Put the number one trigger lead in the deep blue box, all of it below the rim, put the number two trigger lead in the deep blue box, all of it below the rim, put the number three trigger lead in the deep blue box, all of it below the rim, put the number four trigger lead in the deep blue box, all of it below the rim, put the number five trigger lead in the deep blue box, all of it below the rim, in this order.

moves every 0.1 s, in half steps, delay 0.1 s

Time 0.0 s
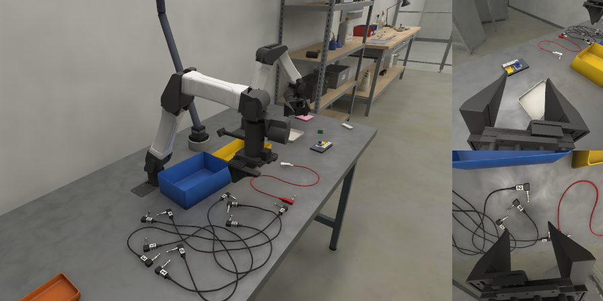C529 R511628440500600501561499579075 L588626568512536407401512492075

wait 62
L513496494502504490500
L528490489503508479500
L545488487509520452500
L559486485513530427500
L556494488517538408500
L545502490518546396500
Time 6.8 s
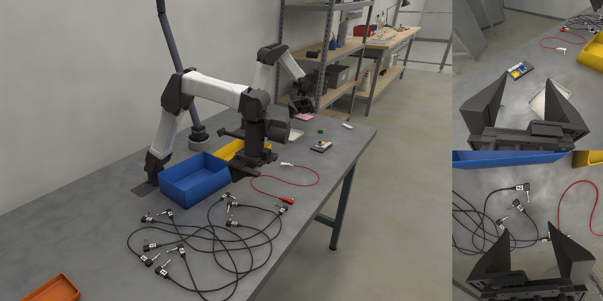C529 R511628440500600501561499579075 L593624566510538408405531502075

L527510492519552392500
L519516494522556389500
L510524496524560388500
L504528499525562387500
L500532503527566388500
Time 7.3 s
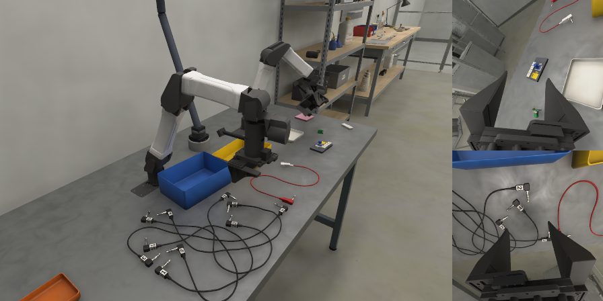C529 R511628440500600501561499579075 L598624564508542410444577531075

L500534506528568387500
L498534507527570385500
L498530510525572387500
L496526511524576385500
L501520513523578384500
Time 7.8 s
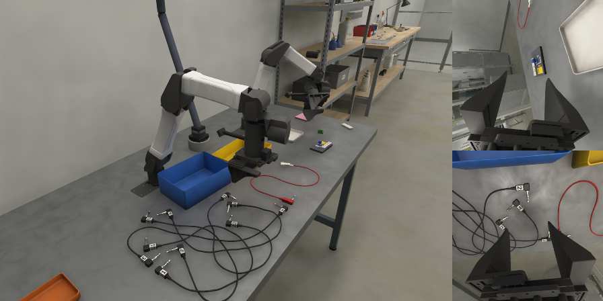C529 R511628440500600501561499579075 L597629564503549413510586549075

L499518514523580384500
L498520515523582387500
L495522515521584391500
L489528515521586394500
L488532513519588401500
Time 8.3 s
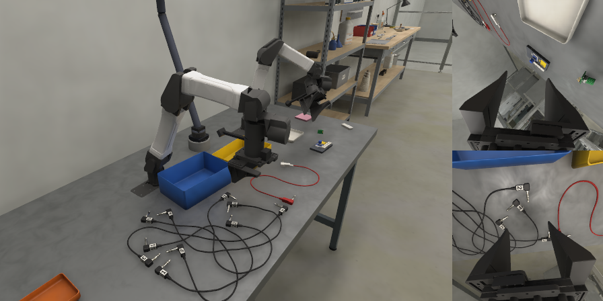C529 R511628440500600501561499579075 L596632565500558418576554538075

L488530513517586405500
L494524511515576417500
L495518510513562433500
L499512508509544452500
hold
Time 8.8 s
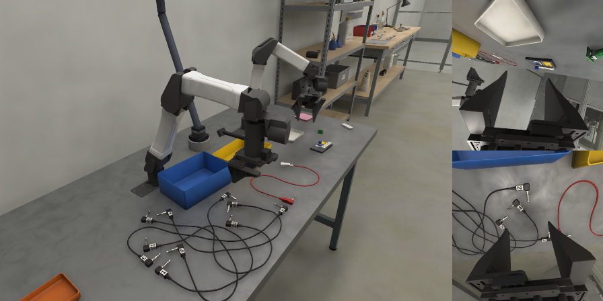C529 R511628440500600501561499579075 L594636566495565424599511502075

hold
hold
hold
hold
R497502487492502494495
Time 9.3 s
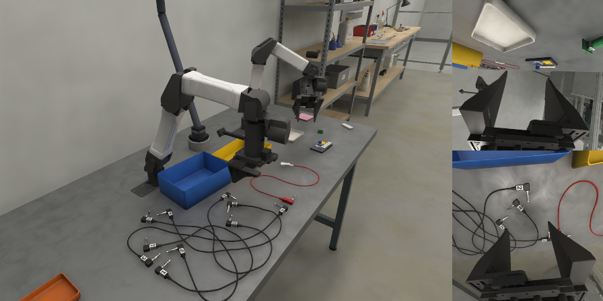C529 R511628440500600501561499579075 L594637566494566425600502494075

R490504471482504486483
R482508441465510472500
R476504412446514457489
R479500385430522442500
R486500369422524433489
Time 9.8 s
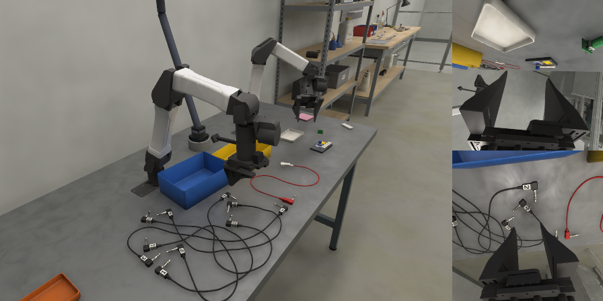C529 R504631434509599487566503575047 L595637566494566425600502494075

R500504361421528428500
R513510358425528427494
R526524360435524432500
R535532370444520440500
R541528392456512453500
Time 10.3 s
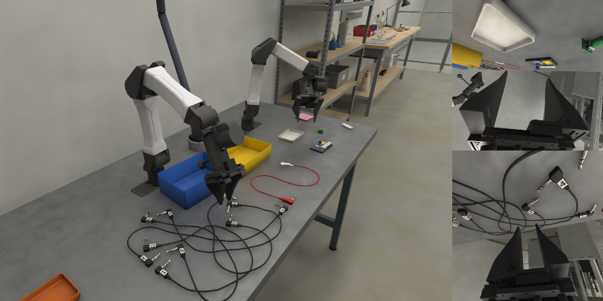C529 R499638417532583454578504562030 L595637566494566425600502494075

R542518418
R541504440
hold
R511522477
hold
